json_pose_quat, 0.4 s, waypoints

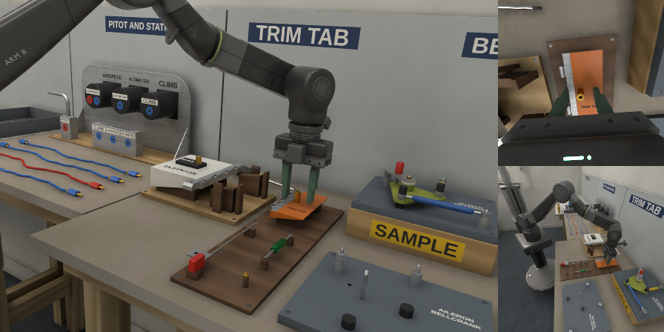R 692 294 58, 0 0 -100, 87 -50 0, 46. Base. Camera 570 -485 345, 2 96 -29, 100 0 8
{"arm": {"position": [0.692, 0.294, 0.058], "rotation": [0.001, -0.866, -0.501, -0.002], "gripper": 0.046}, "base": [0.000, 0.000, 0.000]}

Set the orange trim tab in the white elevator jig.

{"arm": {"rotation": [0.000, -0.866, -0.501, -0.001], "gripper": 0.000}}
